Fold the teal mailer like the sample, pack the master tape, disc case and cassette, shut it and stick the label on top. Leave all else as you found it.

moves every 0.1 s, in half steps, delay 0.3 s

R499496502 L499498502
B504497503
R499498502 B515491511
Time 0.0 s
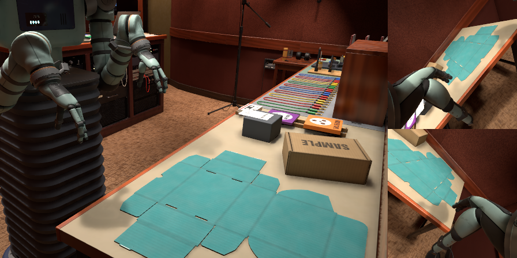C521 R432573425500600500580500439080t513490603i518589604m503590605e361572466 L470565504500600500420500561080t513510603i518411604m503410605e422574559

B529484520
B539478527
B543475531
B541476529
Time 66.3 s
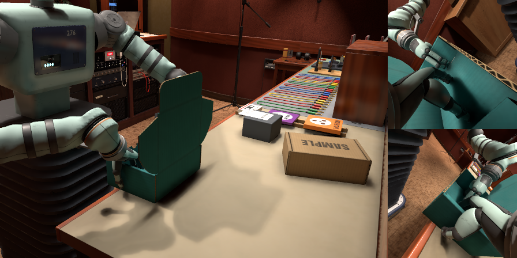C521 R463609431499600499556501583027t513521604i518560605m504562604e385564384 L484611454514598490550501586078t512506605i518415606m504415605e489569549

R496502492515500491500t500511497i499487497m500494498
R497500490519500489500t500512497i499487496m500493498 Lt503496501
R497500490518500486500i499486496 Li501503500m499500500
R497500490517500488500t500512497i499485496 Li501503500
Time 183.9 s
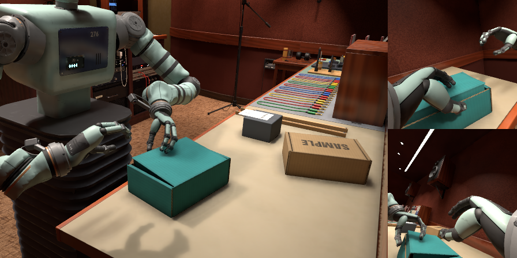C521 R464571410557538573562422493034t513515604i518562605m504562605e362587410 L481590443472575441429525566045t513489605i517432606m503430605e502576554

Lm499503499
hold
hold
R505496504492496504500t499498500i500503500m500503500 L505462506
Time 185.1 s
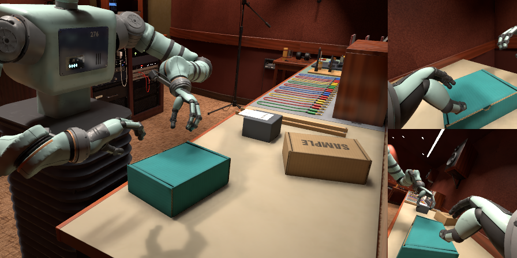C521 R470572410538568563572436526039t513514604i518565605m504565605e369577397 L500578459482583447424522561044t513489605i517432606m503433605e511560565

R535498504450478525500 L580486600499484469500
R534498506453480522500 L566490611498484466500
R529498508458482518500 L553494622497484465500e437456598
R519498505469488514500 L543498627497482465500e431448593
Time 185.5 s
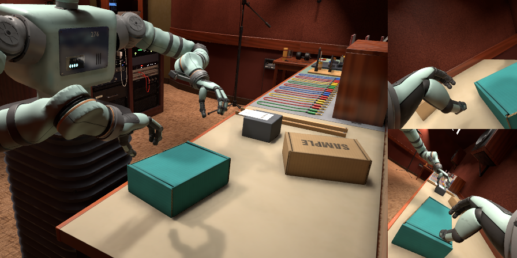C521 R479574410511594533574470561039t512514604i518565605m504565605e388558383 L523574482512583446426544550044t513489605i517432606m503433605e506548592

R510498503480492510500 L539500626498482466500
R506498502487494507500 L533504624500484467500
R506498502489496504500 L529508626500484467500
L521514627498486470500e428472548
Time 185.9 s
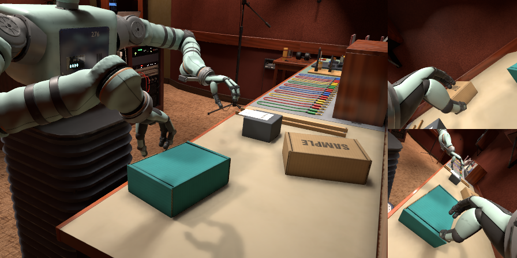C521 R483574410497600509569495573039t512514604i518565605m504565605e400550381 L535573509539575448434563541044t513489605i517432606m503433605e491536613

R500498500 L512520625497486475500e425494541
R498498499500500500500 L507530619498488476500e414530540
L505540608499488479500
L511554567498492486500
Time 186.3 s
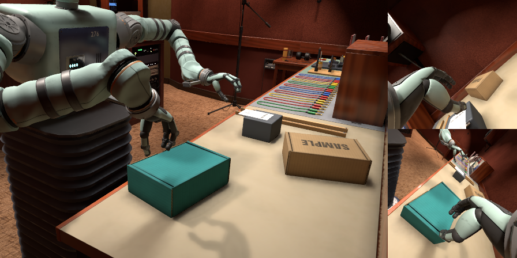C521 R484574410495600505567500574039t512514604i518565605m504565605e403548381 L540576533557566451445575536044t513489605i517432606m503433605e479530622

L518562522499496494500
L517548498
L509528495
L501512496
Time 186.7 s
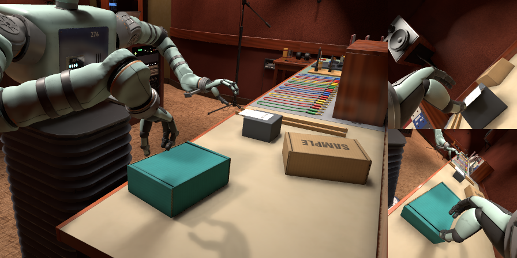C521 R484574410495600504567500574039t512514604i518565605m504565605e403548381 L543588551568557454453582532044t513489605i517432606m503433605e464542626

hold
hold
hold
hold
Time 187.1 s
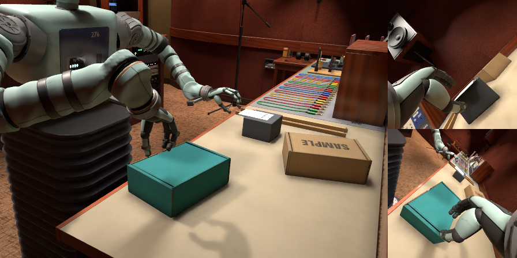C521 R484575410495600505567500574039t512514604i518565605m504565605e403548381 L545592550568558455452582532044t513489605i517432606m503433605e465546625

hold
R497498500
R496498499 L498496499
hold
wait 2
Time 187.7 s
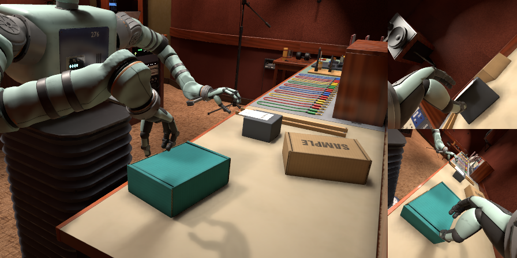C521 R484575410495600505567500574039t512514604i518565605m504565605e403548381 L545592550568558455452582532044t513489605i517432606m503433605e465546625

L510506490t500495500i500505500m500505500
L522512482
L530510478t500495500i500505500m500505500
L533506477t500495500i500506500m500505500e527522481
L527500481i500506500m500505500e526514482
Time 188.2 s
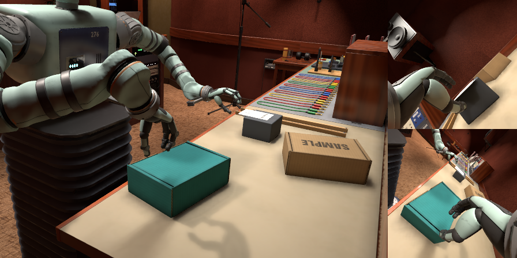C521 R484575410495600505567500574039t512514604i518565605m504565605e403548381 L547593549568557455452582532039t513487605i517435606m503435605e467549623

L517496488t500496500i500506500m500505500
L506496495t500495500i500506500m500505500
Lt500495500i500506500m500505500
Lt500495500i500506500m500505500
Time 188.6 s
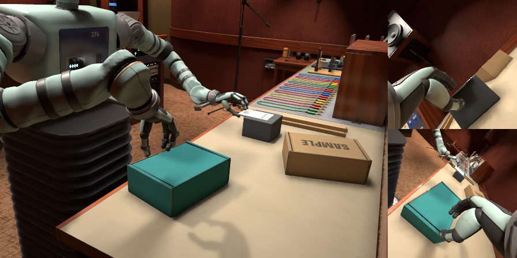C521 R484575409495600505567500574039t512514604i518565605m504565605e403548381 L554595544568557455452582532028t513482605i517442606m503441605e471553620

Lt499495500i500506500m500505500
Lt499495500i500507500m500505500
Lt500495500i500507500m500506500
Lt500494500i500502500m500506500
